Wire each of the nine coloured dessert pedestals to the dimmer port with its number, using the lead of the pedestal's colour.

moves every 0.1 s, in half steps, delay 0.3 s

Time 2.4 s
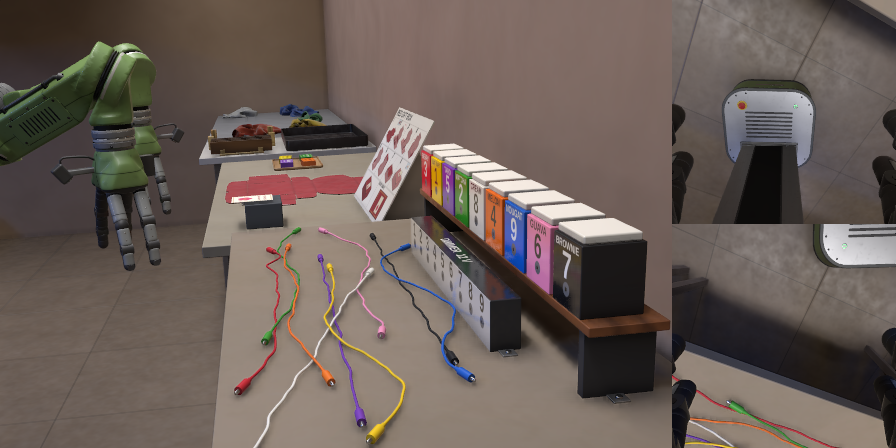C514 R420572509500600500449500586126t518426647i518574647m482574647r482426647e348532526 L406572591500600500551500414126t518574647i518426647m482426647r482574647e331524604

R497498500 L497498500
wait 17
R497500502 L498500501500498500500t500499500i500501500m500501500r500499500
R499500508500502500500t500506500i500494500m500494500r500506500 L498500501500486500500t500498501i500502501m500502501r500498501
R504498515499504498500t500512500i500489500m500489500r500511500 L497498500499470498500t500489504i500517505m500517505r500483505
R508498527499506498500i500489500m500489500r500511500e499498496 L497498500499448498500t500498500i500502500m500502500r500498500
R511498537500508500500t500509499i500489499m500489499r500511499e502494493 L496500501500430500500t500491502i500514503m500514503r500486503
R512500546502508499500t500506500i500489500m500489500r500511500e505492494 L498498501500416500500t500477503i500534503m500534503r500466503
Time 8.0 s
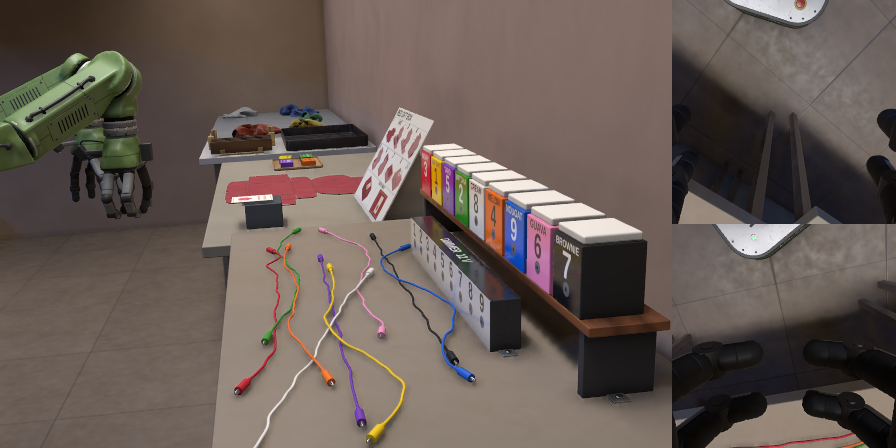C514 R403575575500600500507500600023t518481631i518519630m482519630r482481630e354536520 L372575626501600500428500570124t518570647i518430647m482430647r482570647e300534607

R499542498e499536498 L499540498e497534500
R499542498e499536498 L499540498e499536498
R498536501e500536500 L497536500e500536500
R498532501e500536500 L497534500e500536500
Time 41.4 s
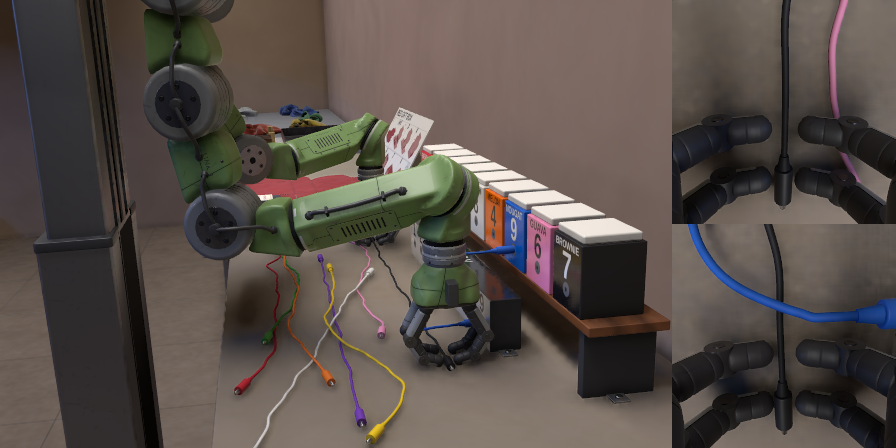C514 R534614489500600500600500508011t518487631i518514631m482513631r482486631e458560498 L517614646500600500400500491013t519515630i518486630m482486630r482514630e452555605

Rt500504500i500495500m500501500r500499500 Lt500496500i500505500r500501500
Rt500504500i500495500 Lt500496500i500505500
Rt500504500i500495500 Lt500496500i500505500
Rt500504500i500494500 Lt500496500i500505500
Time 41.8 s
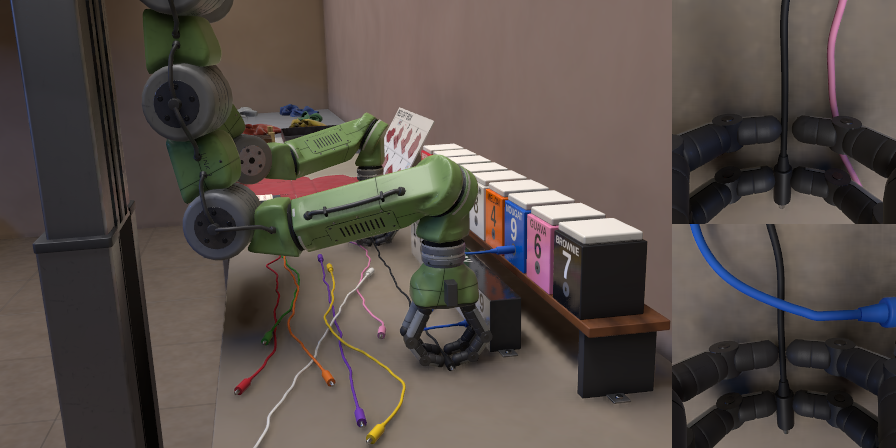C514 R534614489500600500600500508002t518491631i518508631m482513630r482488631e458560498 L517614646500600500400500491003t519511631i518492631m482487631r482512631e452555605

Rt500504497i500493496m500493497r500507497 Lt500495500i500503500
Rt500512491i500481486m500481488r500519488 Lt500493495i500512492m500512494r500488494
Rt500519484i500472475m500472478r500529478 Lt500485488i500523481m500523484r500477484
Rt500520483i500470473m500471476r500529476 Lt500479482i500531471m500530476r500470475
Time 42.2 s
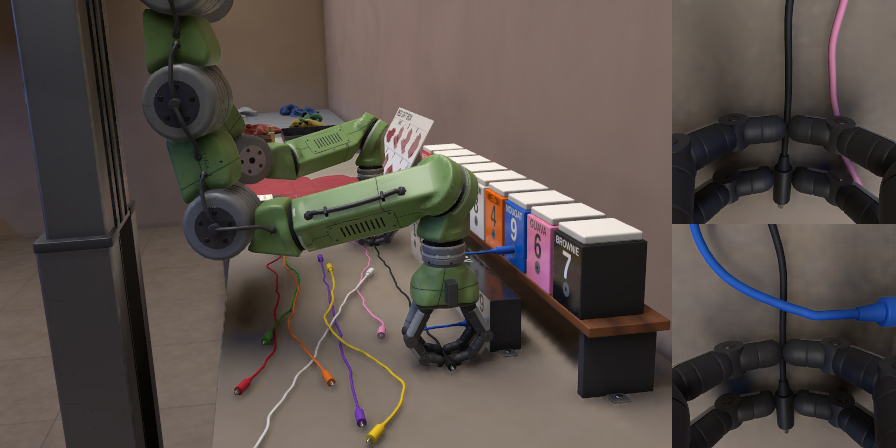C514 R534614489500600500600500508000t518492632i518507632m482513631r482486631e458560498 L517614646500600500400500491000t519509632i518493632m482486631r482513631e452555605

Rm500472478 Li500530473r500472477
Ri500471475r500528478 Lt499481484m500528479
Lt499482485r500472479
Li500529475
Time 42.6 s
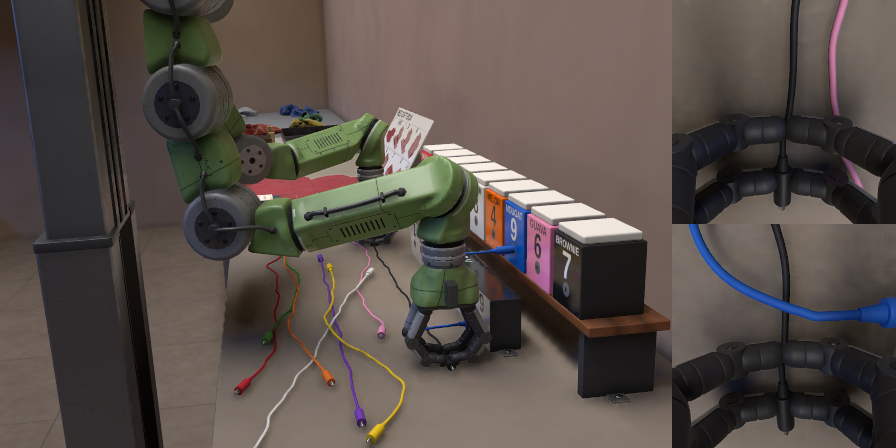C514 R534614489500600500600500508000t518494630i518506630m482510629r482490629e458560498 L517614646500600500400500491000t519506630i518494630m482489629r482510629e452555605

Li500530474
hold
R498490501 L499490498
R498478504500498500500 L499476496
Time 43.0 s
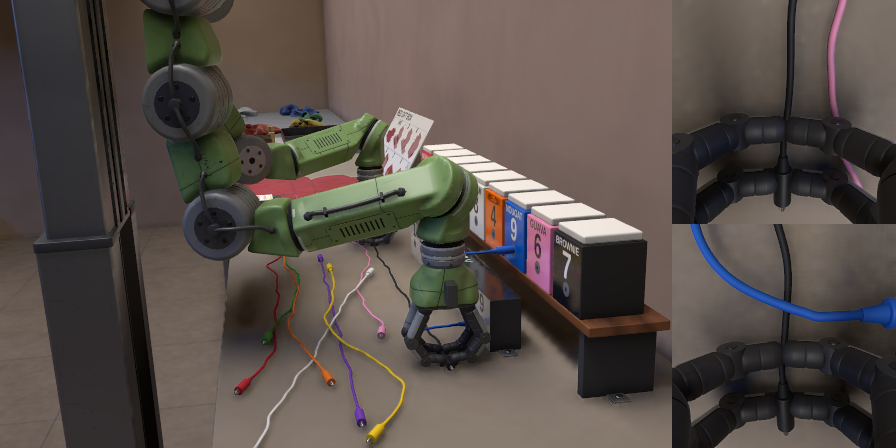C514 R534614489500600500600500508000t518494630i518506630m482510629r482490629e458560498 L517614646500600500400500491000t519506630i518494630m482489629r482510629e452555605

R498470504500488500500 L498454481502510499500t500481485
R498466504500478500500 L496436465500522500500i500530473
R498466501500470500500 L492436440500530500500
R502464499500466500500 L487448414500532500500t500481484
R505466494500464500500 L485468398500534500500
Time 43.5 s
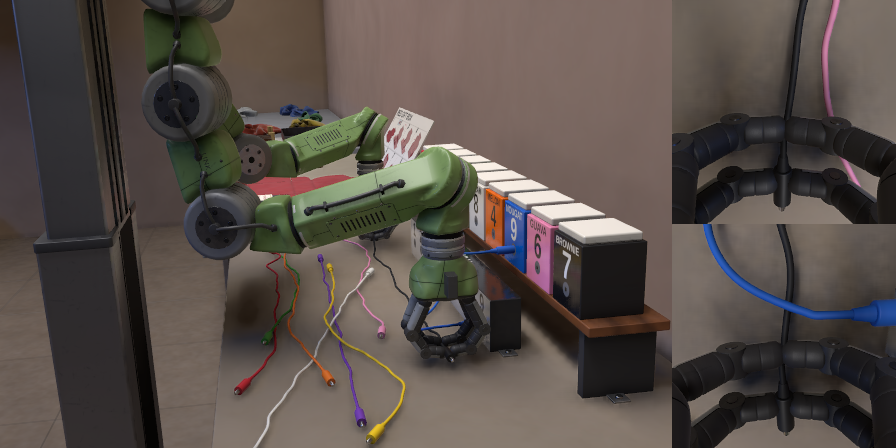C514 R534610489500600500599500514000t518494630i518506630m482510629r482490629e459560498 L517607644500600500400500496000t519506630i518494631m482489629r482510629e450553604

R506468488500464500500 L486480393500536500500
R508470484500464500500 L485488391498536501500
R509470483497464500500 L483492392498536501500
R510472480497464500500 L486494393498536501500
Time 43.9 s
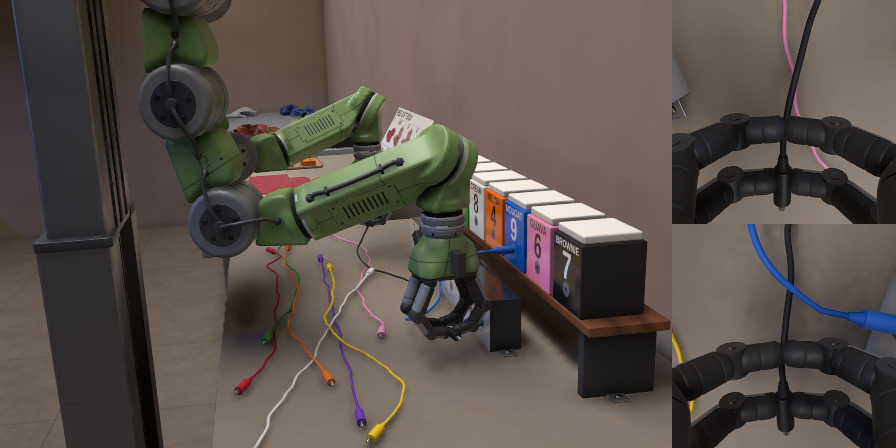C514 R535603489500600500592500538000t518494630i518506630m482510629r482490629e461559498 L515598625501600501402500520000t519506630i518494631m482489629r482510629e443552598

R509474478500462500500 L487496391498536501500
R510476477500462500500 L487498391497536500500
R512478476500464500500 L489502390497536500500
R512478476500464500500 L491508389497534500500
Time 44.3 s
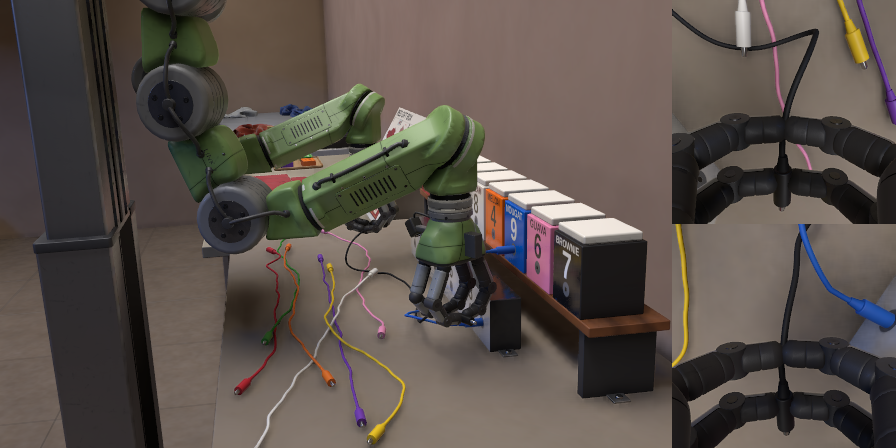C514 R537596485501600499579500562000t518494630i518506630m482510629r482490629e465557497 L512596602500600502411500546000t519506630i518494631m482489629r482510629e437552597

R511480474499464498500e517480492 L492510390498534501500e507506500
R511482474499464498500 L493512392498536501500
R512480473499464498500 L495514391497536500500
R513482475500464500500 L495516391497536500500
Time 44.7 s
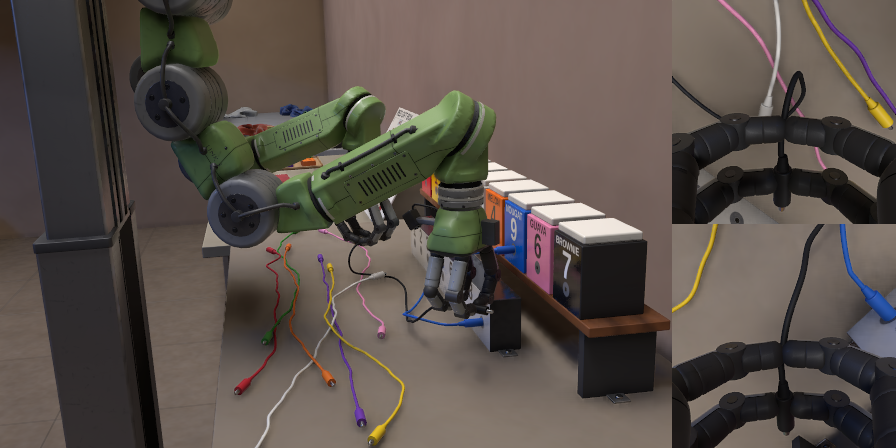C514 R540592479501600500559500581000t518494630i518506630m482510629r482490629e469554495 L511597578501600501426500567000t519506630i518494631m482489629r482510629e438553597

R513482475500462500500 L496514390499536498500
R513482475499464498500 L499514390499536498500
R516482475499464498500 L506514392497536500500
R517482477500464500500 L526516402497536500500
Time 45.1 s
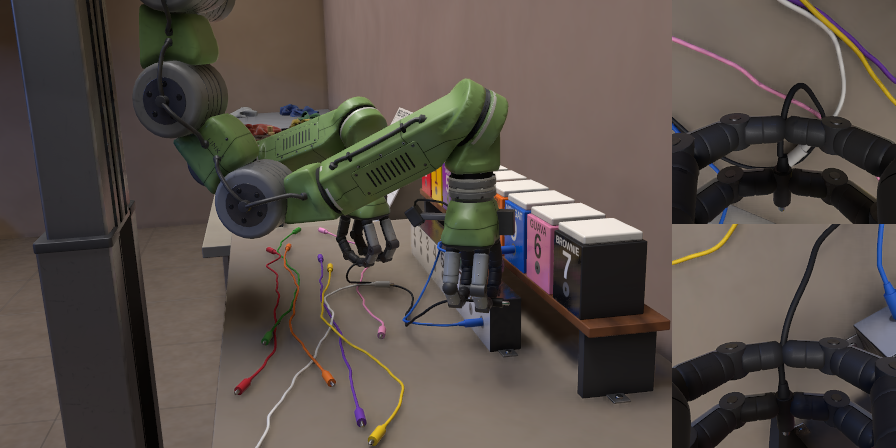C514 R543588474501600500535500594000t518494630i518506630m482510629r482490629e473551493 L510600555501600501446499584000t519506630i518494631m482489629r482510629e446553592

R517484477500464500500 L550520417497534500500
R520488480499466498500e520476490 L569522445497532500500e537494466
R521490484499470498500 L581518474497530500500
R520494490499480498500 L570512492500522500500
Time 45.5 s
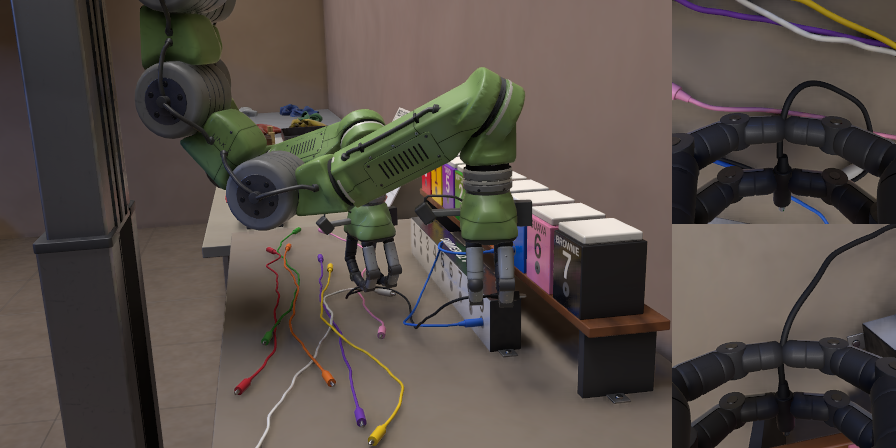C514 R547585468501600500508500600000t518494630i518506630m482510629r482490629e478547490 L514604534502600501470499595000t519506630i518494631m482489629r482510629e457551581

R522496493499490498500 L548506501499510498500
R516500498 L522504506
L506500505
hold
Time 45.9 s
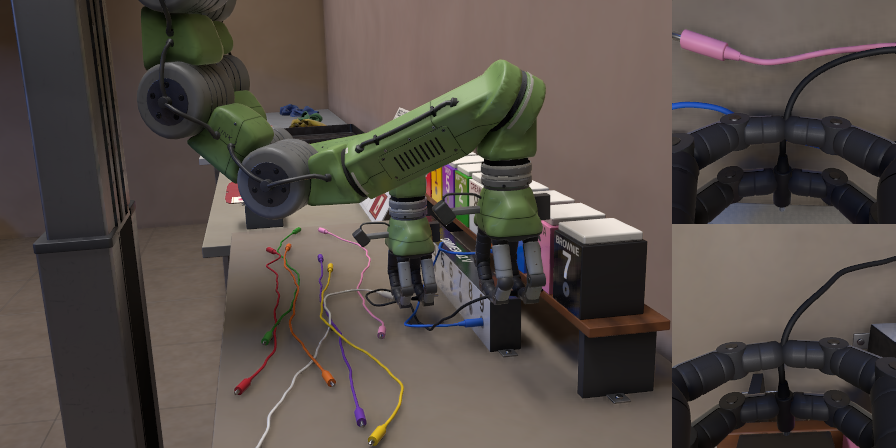C514 R552584465502600500489500599000t518494630i518506630m482510629r482490629e482544488 L529607528501600501488499599000t519506630i518494631m482489629r482510629e468548574

hold
hold
hold
hold
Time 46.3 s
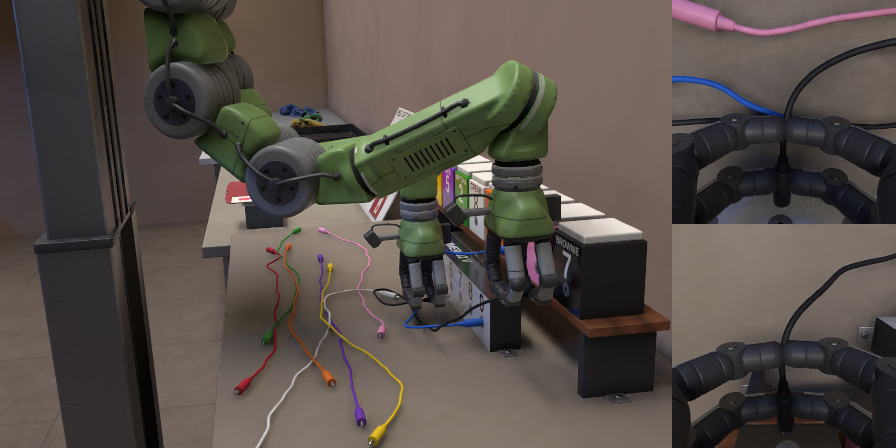C514 R554584464502600500489500599000t518494630i518506630m482510629r482490629e483544488 L531608528502600500488500599000t519506630i518494631m482489629r482510629e468548575

R498496504 L500500500
hold
hold
hold
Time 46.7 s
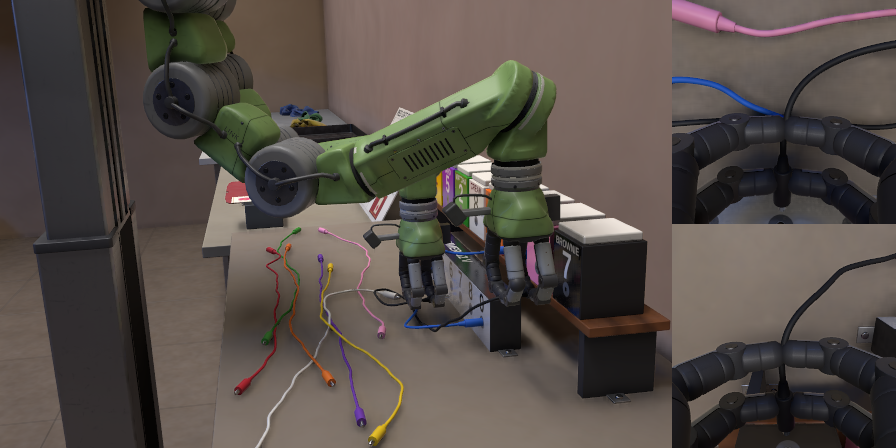C514 R554584464502600500489500599000t518494630i518506630m482510629r482490629e483544488 L531608528502600500488500599000t519506630i518494631m482489629r482510629e468548574

R504498502501500502500 L504498502
R508498504500502503500 L510498503500500503500
R512498503 L515498503
R514498505500502503500 L515500503
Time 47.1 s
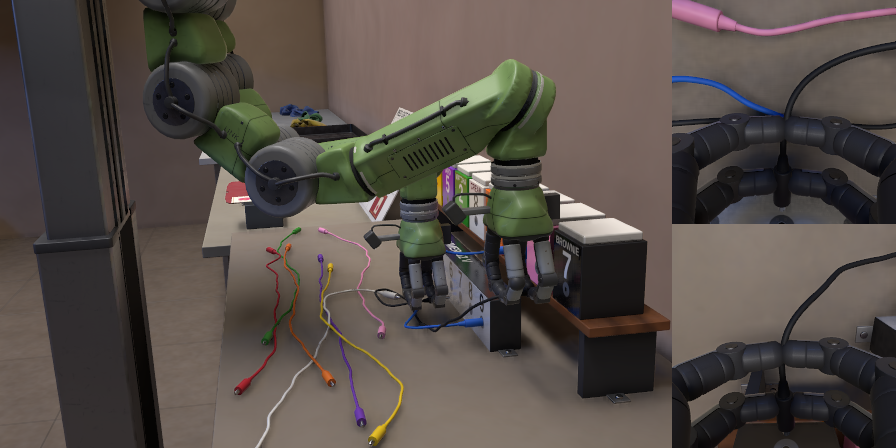C514 R554584465502600500489500599000t518494630i518506630m482510629r482490629e483544488 L531608528502600500488500599000t519506630i518494631m482489629r482510629e468548574

R512496503 L514500505
R510496503 L511498504
R510496503 L510496503
R508496504 L508496501
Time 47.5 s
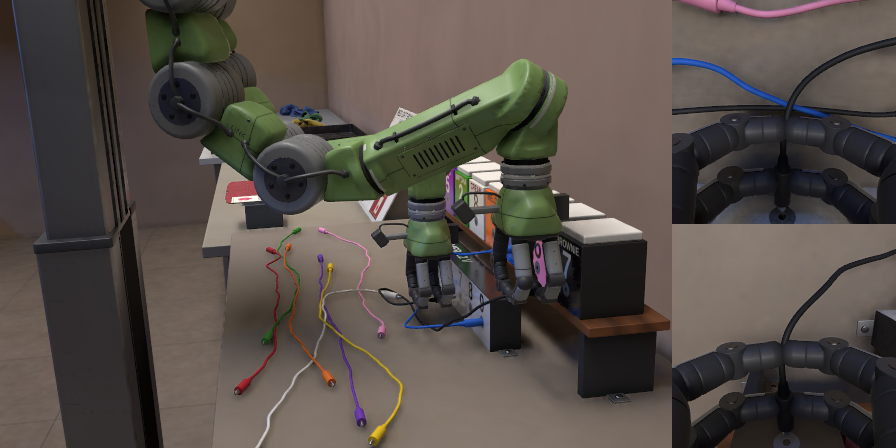C514 R557584465500600500490500600000t518494630i518506630m482510629r482490629e487542488 L535608529500600500488500599000t519506630i518494631m482489629r482510629e471547573

R511496504 L511496502
R512496503 L514496502r500472478
R515496503 L517496502
R518498504 L520496503
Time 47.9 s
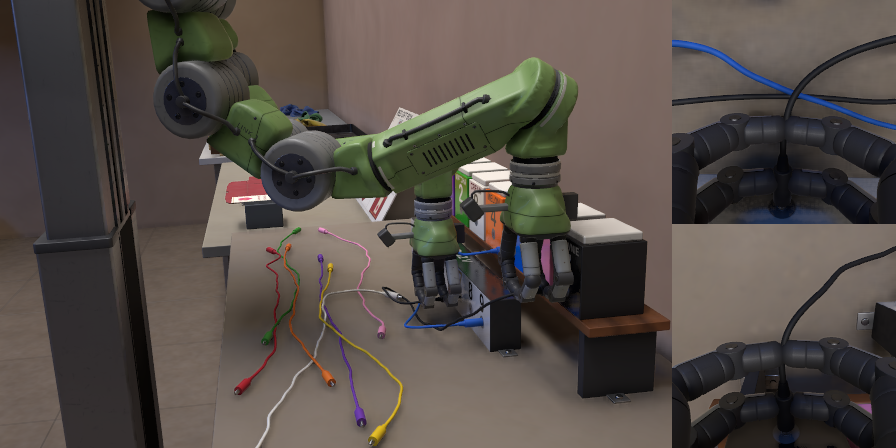C514 R559583465500600500490500600000t518494630i518506630m482510629r482490629e489542487 L537608529500600500488500599000t519506630i518494631m482489629r482510629e473546573

R520498503 L522496503
R520496503 L522496503
L521496504
hold
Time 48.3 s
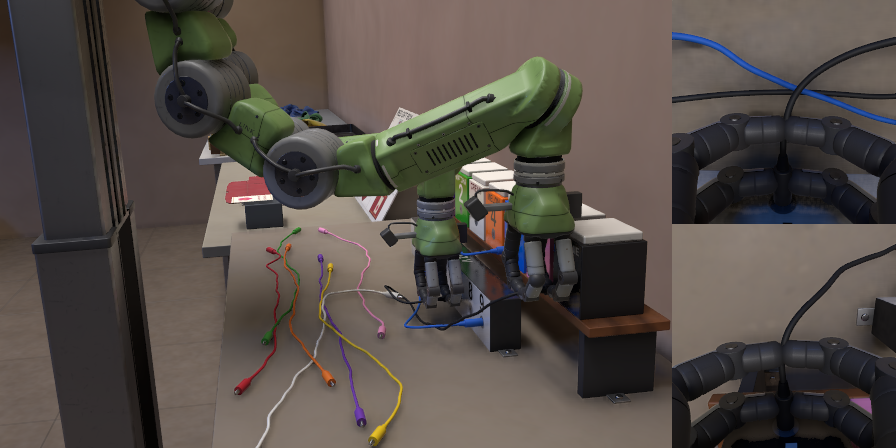C514 R561584466499600500491500600000t518494630i518506630m482510629r482490629e490541487 L538608529500600500488500599000t519506630i518494631m482489629r482510629e475545572

R518496504
hold
R515496503 L517496502
R507496502 L508498501
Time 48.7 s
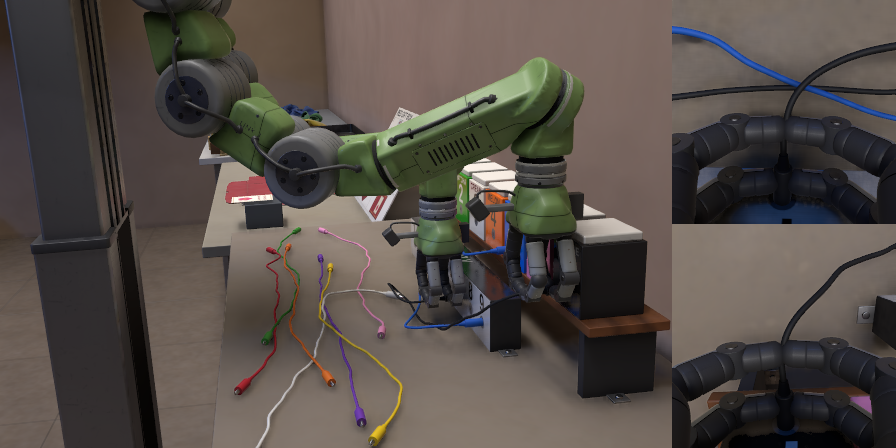C514 R561584466500600500491500600000t518494630i518506630m482510629r482490629e491541487 L538608529500600500488500599000t519506630i518494631m482489629r482510629e475545572

R496496501500500500500 L497498500
R496496501 L496498501
R497496502
hold
hold
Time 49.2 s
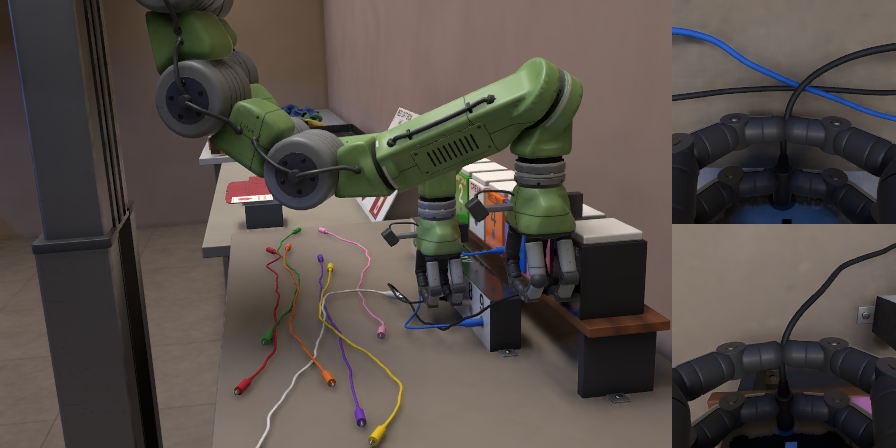C514 R560584466500600500491500600000t518494630i518506630m482510629r482490629e489542487 L538608529501600500488500599000t519506630i518494631m482489629r482510629e474546573

hold
hold
R501498502t500517486i500474478m500475481r500526481 L501498502t500484486i500527476m500526481r500475481
R504498502t500506494i500488490m500487492r500514492 L504498502t500495494i500513489m500513492r500487492
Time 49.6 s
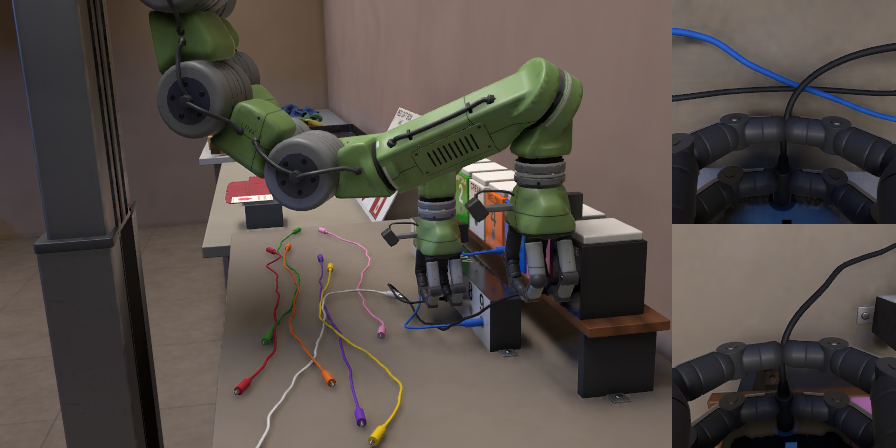C514 R560584466500600500491500600000t518494630i518506630m482510629r482490629e489542487 L538608529500600500488500599000t519506630i518494631m482489629r482510629e474546573

Rt500492500i500506499m500503500r500497500 Lt500508500i500494498m500497500r500503500
R504496502t500487501i500514501m500509502r500491502 L504498502t500513501i500486500m500491501r500509501
Rt500487501i500516501m500510501r500490501 Lt500514502i500483501m500490501r500510501
R498494501i500512502m500509501r500491501 L501494502m500491502r500510502
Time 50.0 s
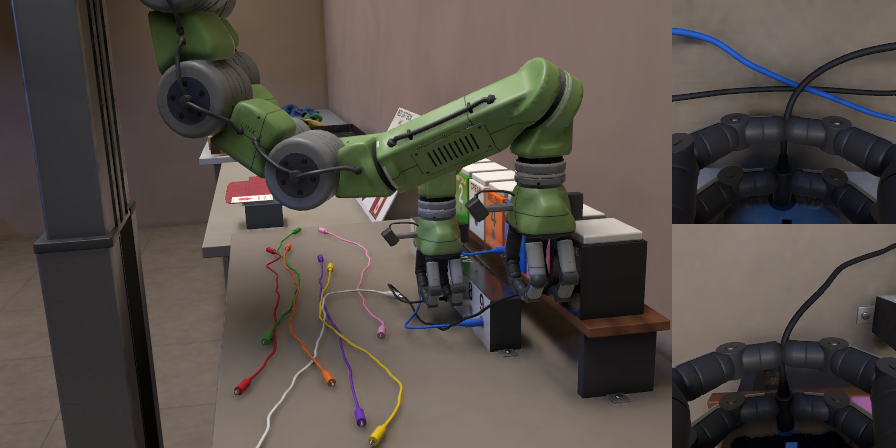C514 R560584466500600500491500600000t518493630i518506630m482511629r482489629e490542487 L538608529500600500488500599000t519507629i518495630m482489629r482511629e474545572

R491486502t500498500i500504500m500504500r500497500 L493482500t500503501i500495501m500497501r500504501
R486472501m500500501 L483468501t500499500r500500501
R468466501500506500500i500499500m500499500 L460454503500494500500i500501501r500498500
R447466503500512500500r500501500 L435446507500488500500i500501500m500501500
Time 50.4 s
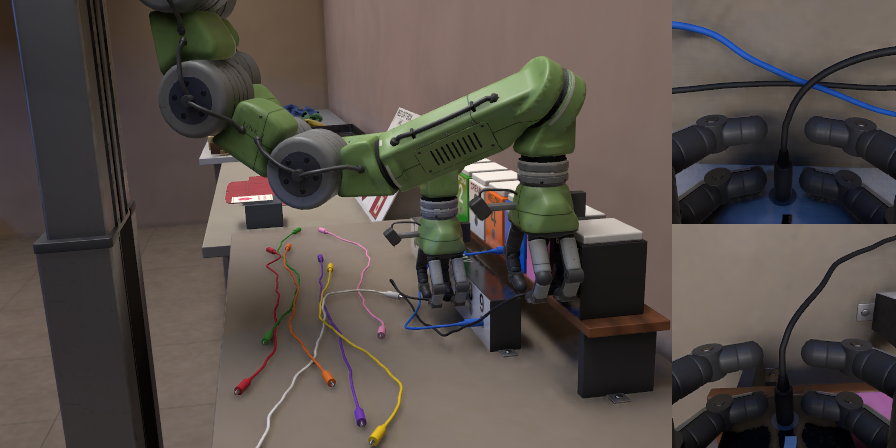C514 R561583466500600500490500600026t518479631i518521630m482520630r482479631e490541487 L539607529500600500488500599026t519521630i518479630m482479631r482521631e474545572

R430476503500522500500 L413448514501482502500i500501500
R421486505500532500500 L401454525501476502500
R419498506500536500500 L406460544500474503500
R420504511500536503500 L416462564500474503500
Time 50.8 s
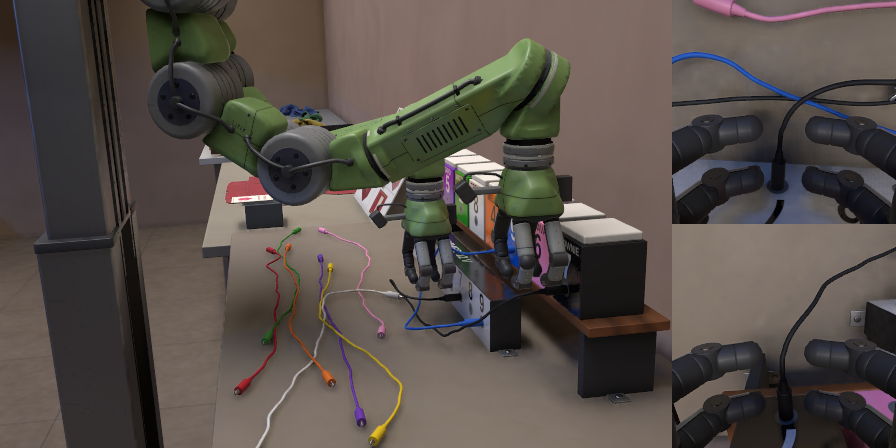C514 R553576466500600500497500600024t518480631i518520630m482520631r482480630e482540489 L529597530501600500482500598024t519520630i518480631m482480631r482520631e465548576

R424510523500536503500 L429466579501474502500
R427514533501536502500 L440470583501476502500
R432518542501536502500 L455476570501480502500
R438520547501536502500 L469484551502486503500
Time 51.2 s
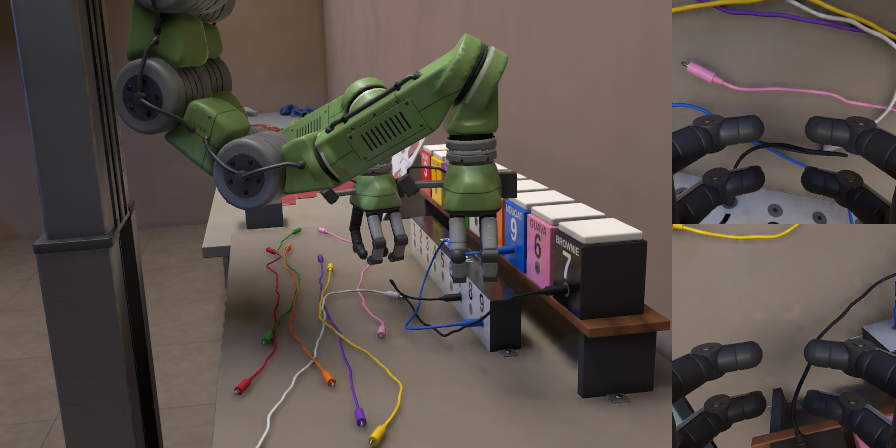C514 R536576467501600500523500597024t518480631i518520630m482520630r482480630e467542493 L510588540501600499464501593023t519520630i518480631m482480631r482519631e450550587

R446522554501534502500 L483494528502492503500
R453522554501532502500
R466518544500526503500 L500500500
R477514530501516502500
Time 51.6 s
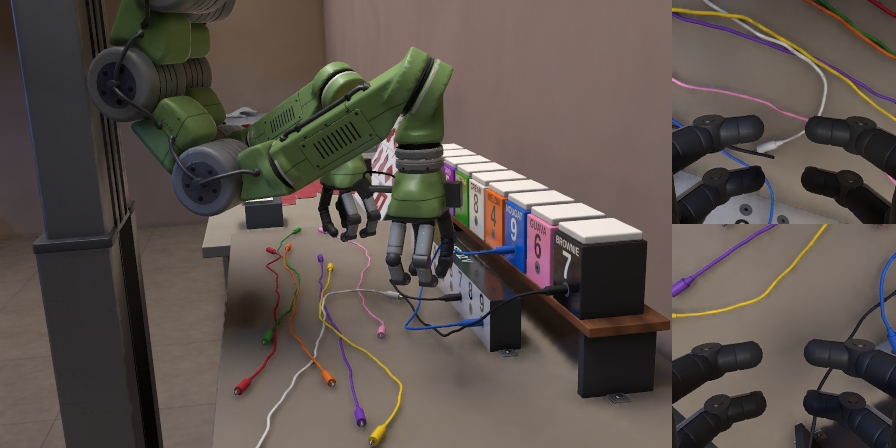C514 R522580476501600500548500588024t518480631i518520630m482520630r482480630e452546499 L502584553500600499453501588023t519520630i518480631m482480631r482519631e442548594

R489506516500508500500e474472505 Le489474506
R495502506
hold
hold
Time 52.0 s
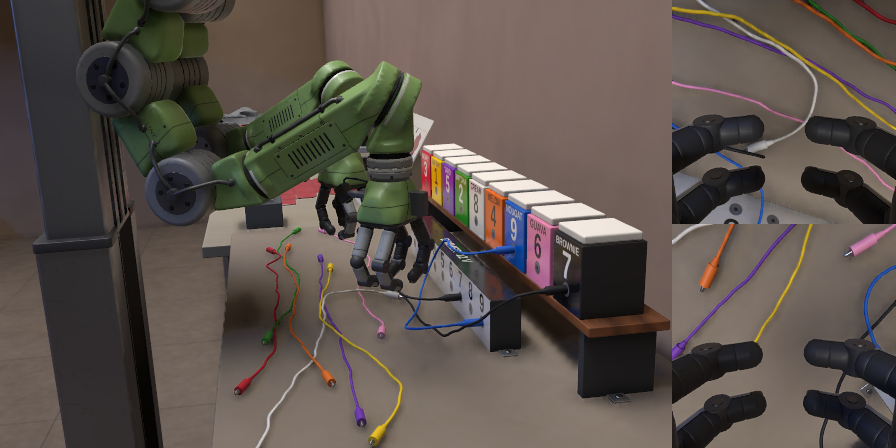C514 R516584484500600500562500579024t518480631i518520630m482520630r482480630e445546500 L502584553500600500452500588023t519520630i518480631m482480631r482519631e442548594

R500516510 L503504518500494500500
R498536524e487512500 L508510537500486500500e486502511
R496552548e479516499 L515518562500476500500e478496517
R496558571502502499500 L519522581502468499500e472492516
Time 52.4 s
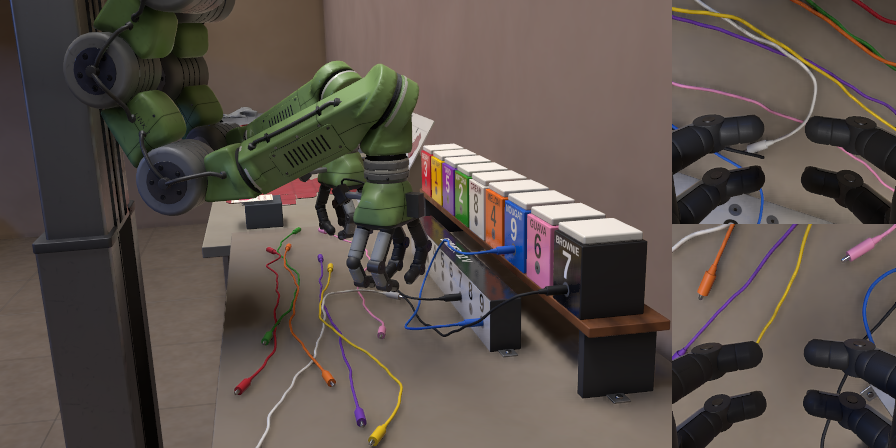C514 R515584485500600500562500578024t518480631i518520630m482520630r482480630e444545501 L501584554500600500452500588023t519519630i518480631m482480631r482519631e442548594

R500548588e488518494 L519526591502464499500e474500512
R502530602 L520526593499462498500
R505514609 L520526593500462500500
R508506610 L520524593502464499500
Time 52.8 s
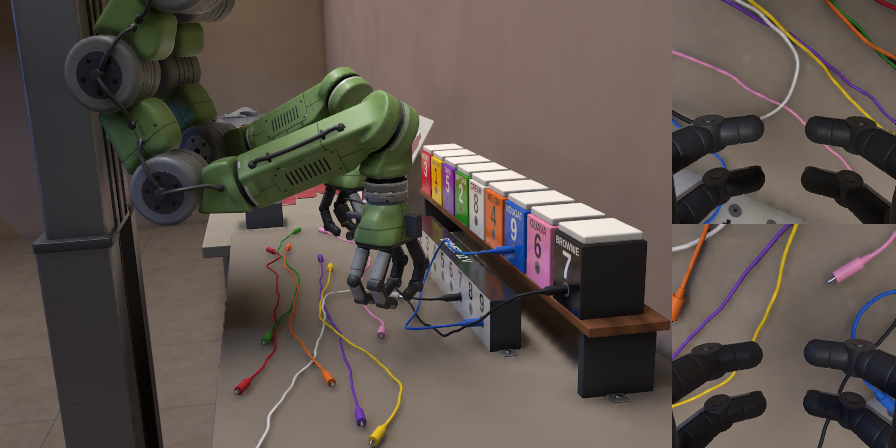C514 R515595497500600500563500578024t518480631i518520630m482520630r482480630e440549499 L505588568500600500436500577023t519519630i518480631m482480631r482519631e437548597

R508500610 L514522595502464499500
R507496611503502500500 L508518597502462499500
R504492610 L501512597503462500500
R503488609 L493508596503464500500
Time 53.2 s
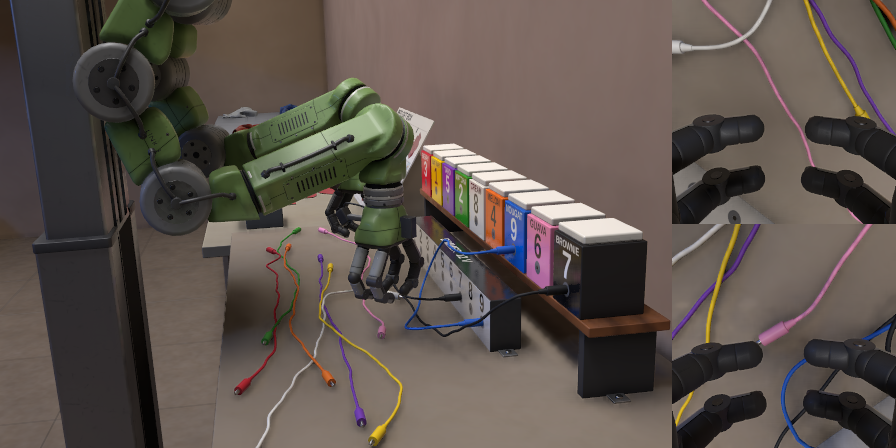C514 R516599520500600499563500578024t518480631i518520630m482520630r482480630e446551497 L509593588500600499417501556023t519519630i518480631m482480631r482519631e435550597

R501482607 L486502597503464500500
R498476602 L478498597502464499500
R494476580502502499500 L473494596502464499500
R494480555 L470492593503462500500
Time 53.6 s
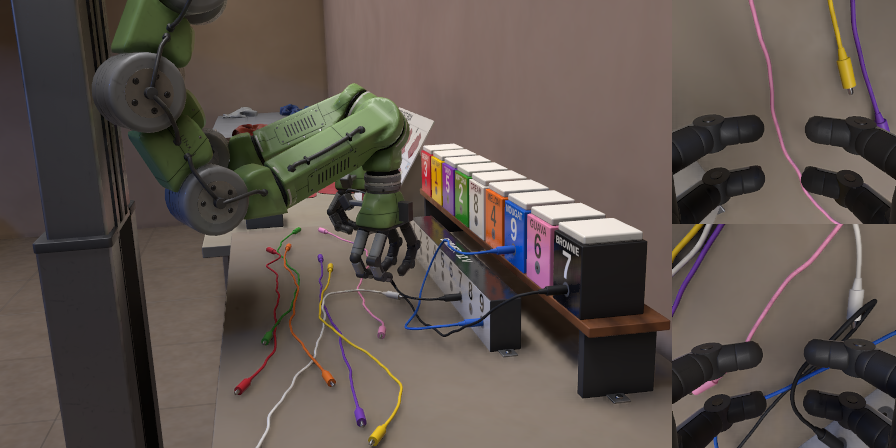C514 R517597543500600500564500577024t518480631i518520630m482520630r482480630e456552502 L509596609500600499405500531023t519519630i518480631m482480631r482519631e435551596

R495488526 L470492593503462500500
R498494507 L470492593503464500500
L470490593503464500500
L470490593501464502500
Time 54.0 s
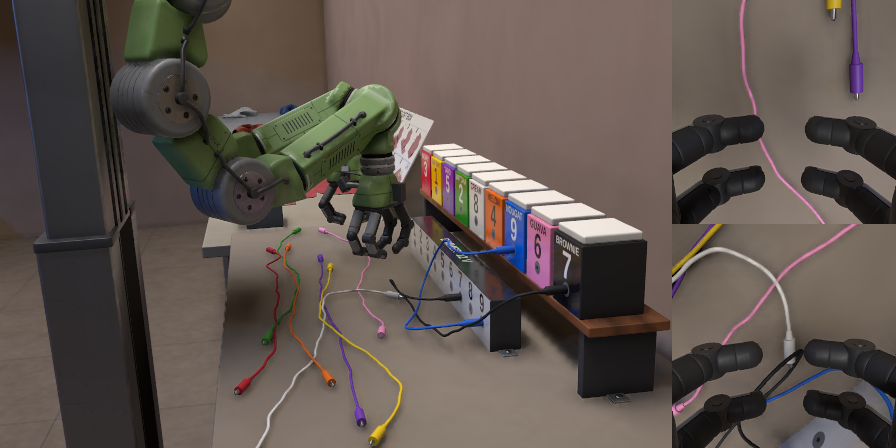C514 R516593559500600500564500577024t518480631i518520630m482520630r482480630e461551508 L503595630501600499400501504023t519519630i518480631m482480631r482519631e437551596

L469490594501462502500e526490528
L470490593503462500500
L471492590503464500500
L471492587501466502500
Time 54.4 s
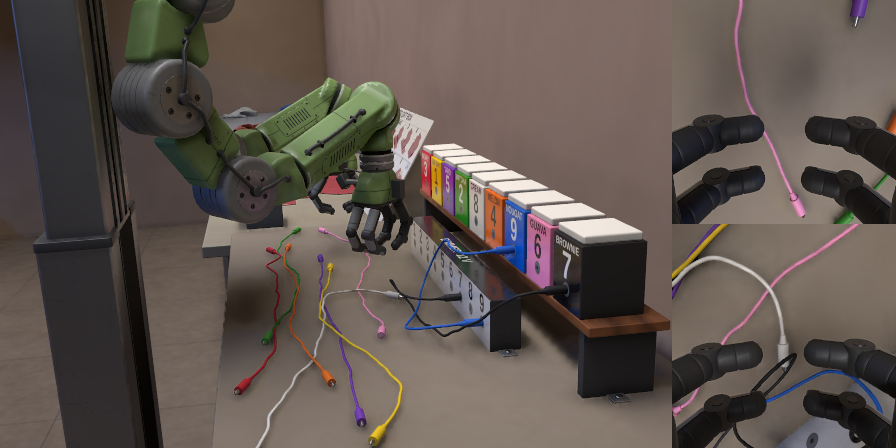C514 R516593559500600500564500577024t518480631i518520630m482520630r482480630e461551508 L497594650501600499403500477023t519519630i518480631m482480631r482519631e442550601

L477492568501472502500
L484494545503482500500
L491496522503492500500
L496496505
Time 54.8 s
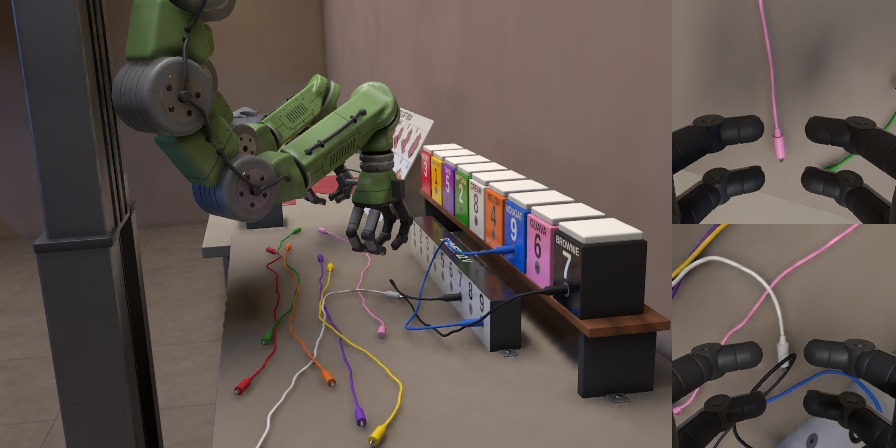C514 R516593559500600500564500577024t518480631i518520630m482520630r482480630e461550508 L490592669501600499412500452023t519519630i518480631m482480631r482519631e447549610

hold
hold
hold
hold
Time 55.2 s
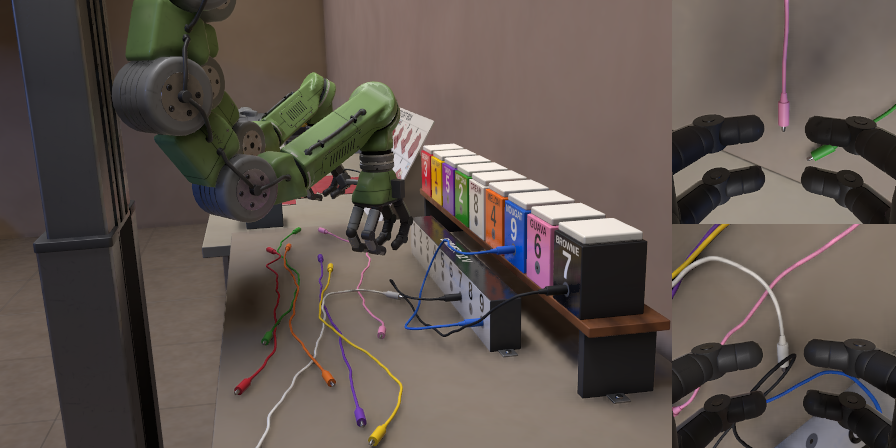C514 R516593559500600500564500577024t518480631i518520630m482520630r482480630e461550508 L489592674500600500415500447023t519519630i518480631m482480631r482519631e448548611

hold
R499500496 L499498496
hold
hold
hold
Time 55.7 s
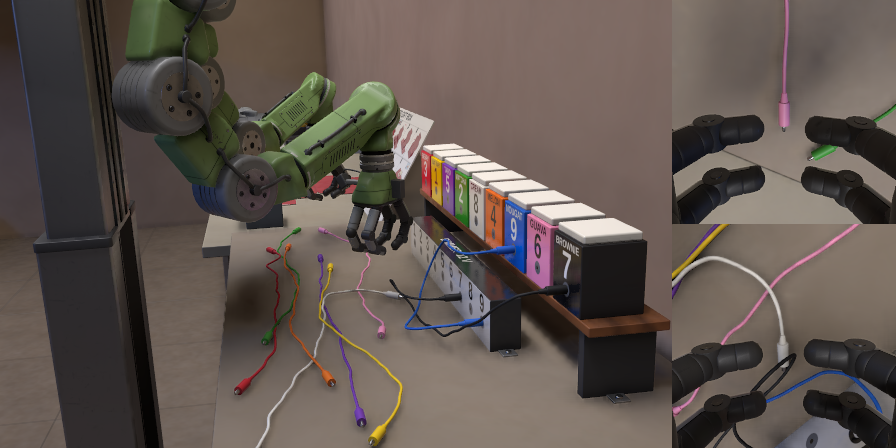C514 R516593559500600500564500577024t518480631i518520630m482520630r482480630e461550508 L489592673500600500415500447023t519519630i518480631m482480631r482519631e448549611

R488516504
R479536509 L499498498
R477560510500498500500
R483574508
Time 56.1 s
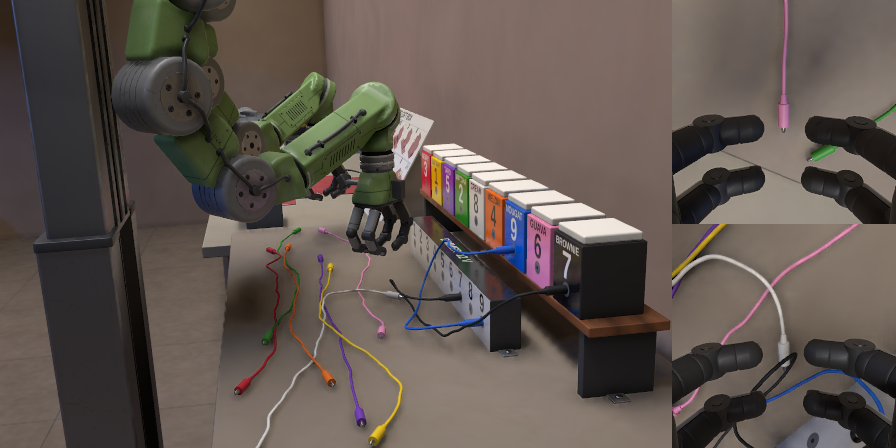C514 R516594559500600500564500577024t518480631i518520630m482520630r482480630e461551508 L489592673500600500415500447023t519519630i518480631m482480631r482519631e448549611

R499570498
R513556490t500502500i500497500m500497500r500503500
R519530485t500504500i500495500m500495500r500505500
R516510485t500504500
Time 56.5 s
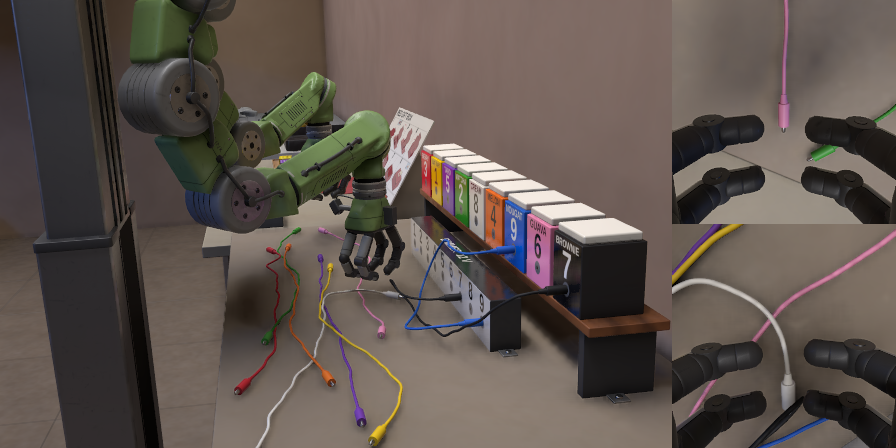C514 R513609560500600499564500577024t518480631i518520630m482520630r482480630e459555506 L489592673500600500415500447023t519519630i518480631m482480631r482519631e448549611

R507500490t500504500i500495500m500495500r500505500
Rt500503500i500495500m500495500r500505500
R500498497t500503500i500495500m500495500r500505500
R499500498t500503500i500495500m500495500r500505500
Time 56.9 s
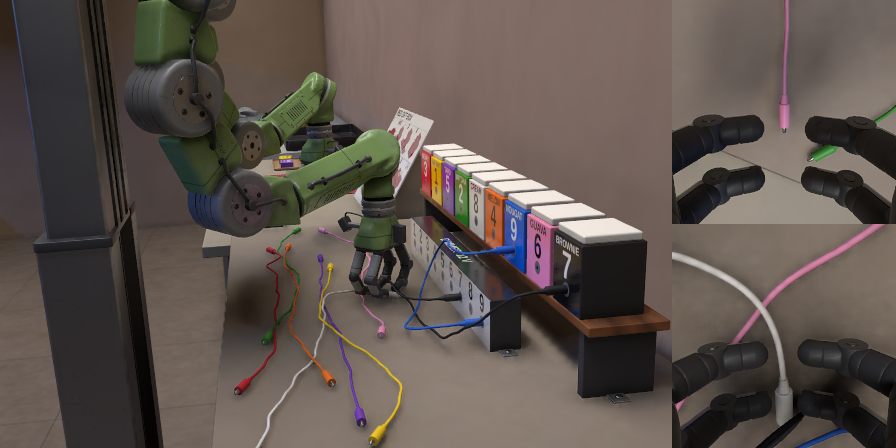C514 R516613558500600500564500577015t518484631i518515630m482515631r482485630e459555506 L489592673500600500415500447023t519519630i518480631m482480631r482519631e448549611

R499504498t500504500i500495500m500495500r500505500
R499508498t500504500i500495500m500499500r500500499
R499514498t500504500i500495500m500500499r500500499
R498516497t500504500i500495500
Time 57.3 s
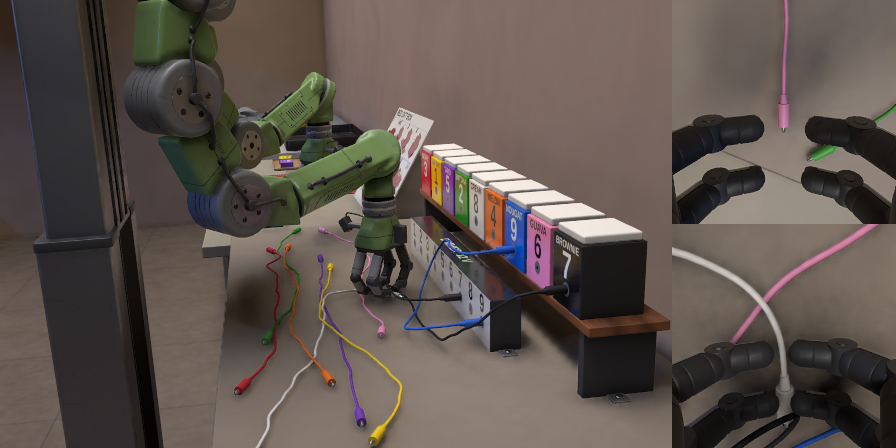C514 R516613558500600500564500577005t518488631i518509630m482511631r482489631e459555506 L489592673500600500415500447023t519519630i518480631m482480631r482519631e448549611

R498514497t500504500i500495500r500499501
Rt500505500i500495500m500502502
Rt500504497i500493496m500496499r500504499
hold
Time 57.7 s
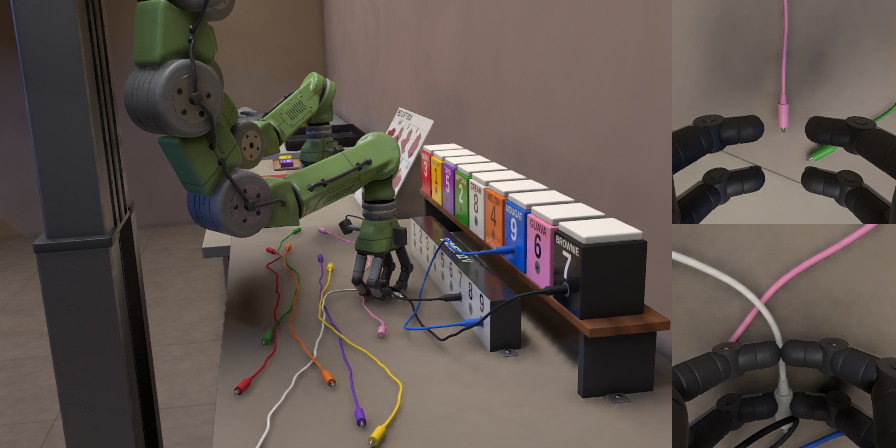C514 R517614558501600500564499577000t518491631i518506631m482511629r482488629e460556506 L489592673500600500415500447023t519519630i518480631m482480631r482519631e448548611

hold
R490504503t500505497i500493496m500495499r500505499
R480496510i500492496r500506499
R467486523501496502500t500506497i500491495m500494498r500507498
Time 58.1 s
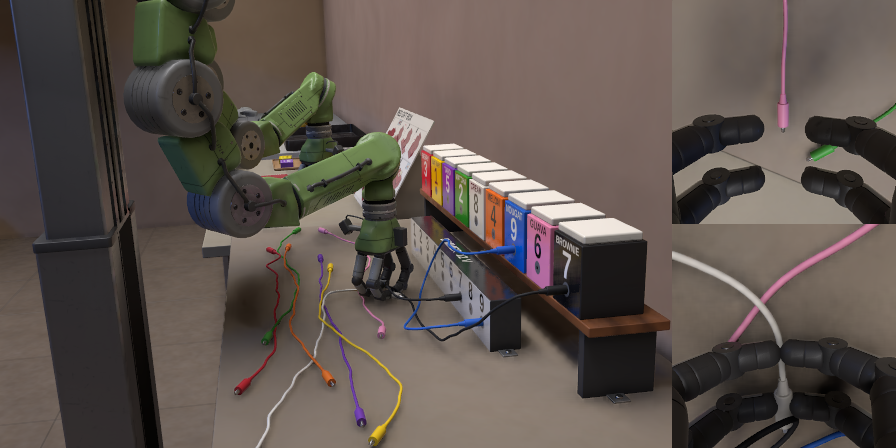C514 R517614558501600500564499577000t518491631i518506631m482511628r482488628e460556506 L489592673500600500415500447023t519519630i518480631m482480631r482519631e448549611

R461474528501490502500t500507496i500490494m500493497r500508497
R470450520500480500500m500492496r500509496
R485430507500470500500t501508495i500489493m500491495r500510495
R500420493500464500500i500488492m500490495r500510494
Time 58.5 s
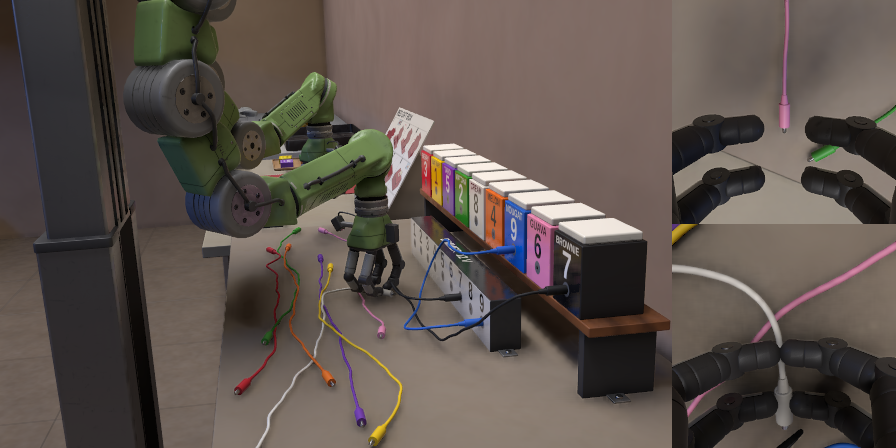C514 R511611563500600500561500579000t518491631i518506631m482511630r482488630e458555506 L489592673500600500415500447023t519519630i518480631m482480631r482519631e448549611

R509418486500464500500t500509494i500487491m500489494r500511493
R522420483500464500500i500486491m500488494r500512493
R537426482499464498500t500510494m500488493r500513493
R555442483497464500500t500510493i500485490m500487492r500514492
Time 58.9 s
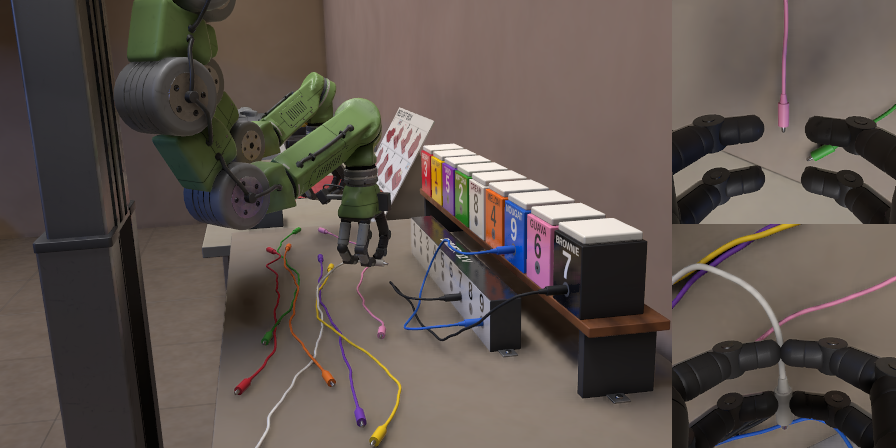C514 R510595562501600500540499592000t518491631i518506631m482511630r482488630e459552507 L489592673500600500415500447023t519519630i518480631m482480631r482519631e448549611

R569460485497464500500t500511493i500484489m500486492r500515491
R577480489500464500500t500511492i500483488m500485491e547468525
R581494491502464499500t500512492i500482488r500516490e549474521
R578502493500468497500i500481487m500484490r500517489
